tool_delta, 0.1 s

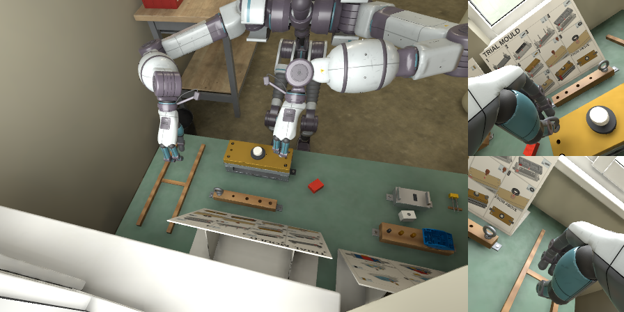R -293 784 578, 0 100 0, -26 0 -97, 20, tips 21 38 153, 34 78 154, 9 78 154. L 81 754 545, -2 100 -3, 25 4 97, 4, tips 22 -45 153, 34 -70 154, 9 -69 155. Base. Camera 925, -9 82 57, 99 11 0

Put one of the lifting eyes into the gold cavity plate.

R500500500500500500499t500500500i500500500m500499500 L486514514499500500496t500490497i499504499m500504498 B500500500
